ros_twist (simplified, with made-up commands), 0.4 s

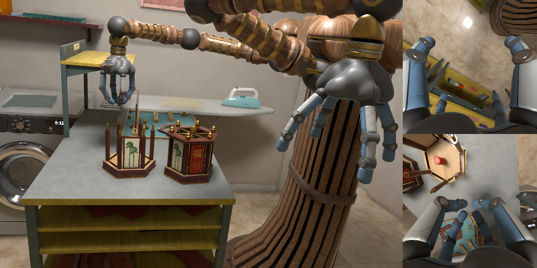R 792 1 231, 0 1 -100, 53 -85 -1, 23, tips 0 -22 179, 21 0 179, 0 21 179, -22 0 179. L 202 655 340, 0 0 -100, 0 -100 0, 195, tips 0 110 179, 110 0 179, 0 -110 179, -110 0 179. Base. Camera 511 1218 544, -6 -94 -33, -99 2 10

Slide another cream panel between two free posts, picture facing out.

right_twist: {linear: {x: 0.011, y: -0.029, z: -0.002}, angular: {x: -0.02, y: 0.00, z: 0.00}}
right_gripper: {position: 0.023}
right_thumb: {thumb_x: 0.000, thumb_y: 0.000, thumb_z: 0.000}
right_index: {index_x: 0.000, index_y: 0.000, index_z: 0.000}
right_middle: {middle_x: 0.000, middle_y: 0.000, middle_z: 0.000}
right_ring: {ring_x: 0.000, ring_y: 0.000, ring_z: 0.000}
left_twist: {linear: {x: 0.000, y: 0.002, z: -0.001}, angular: {x: 0.00, y: 0.00, z: 0.00}}
left_gripper: {position: 0.195}
left_thumb: {thumb_x: 0.000, thumb_y: 0.000, thumb_z: 0.000}
left_index: {index_x: 0.000, index_y: 0.000, index_z: 0.000}
left_middle: {middle_x: 0.000, middle_y: 0.000, middle_z: 0.000}
left_ring: {ring_x: 0.000, ring_y: 0.000, ring_z: 0.000}
cmd_vel: {linear: {x: 0.000, y: 0.000}, angular: {z: 0.000}}
